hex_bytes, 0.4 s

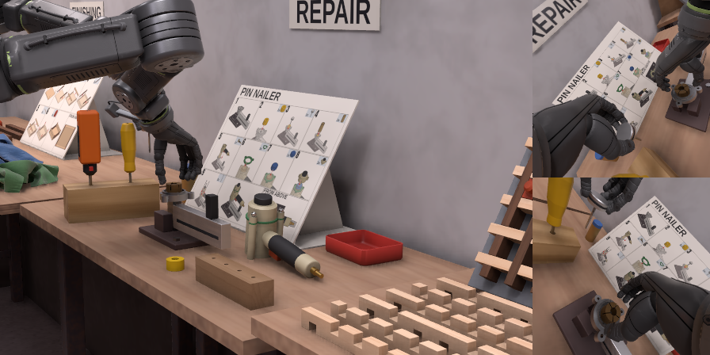R -177 305 1618, 0 100 0, 63 0 78, 44, tips 13 11 105, 18 68 105, 4 68 105, -10 68 102, -24 70 92. L -240 224 1755, 0 100 0, -100 0 -8, 23, tips 12 -21 104, 18 -57 106, 3 -56 105, -11 -49 102, -23 -52 91. Base. Camera 422, 0 19 98, 100 0 0

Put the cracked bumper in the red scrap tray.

80180286480080080074A800800800800800800800800800800800800800800800800800800800800800E70800800800800800800800800800800800800800800800800800800
